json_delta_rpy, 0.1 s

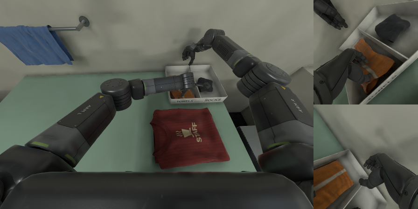R 721 -209 142, 5 2 -100, 88 47 5, 43, tips 15 18 125, 21 76 125, 4 76 125, -12 77 122, -27 79 109. L 537 -173 40, 2 0 -100, -98 20 -2, 37, tips 15 -20 124, 21 -73 125, 4 -72 125, -13 -73 122, -28 -74 109. Base. Head 0 54. Camera 84 -2 575, 55 0 -84, 0 -100 0

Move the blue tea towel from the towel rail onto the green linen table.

{"left": {"position": {"x": 1.6, "y": 1.0, "z": 9.8}, "rotation": {"roll": 0.5, "pitch": 0.5, "yaw": -1.0}, "grip": 0.41}}
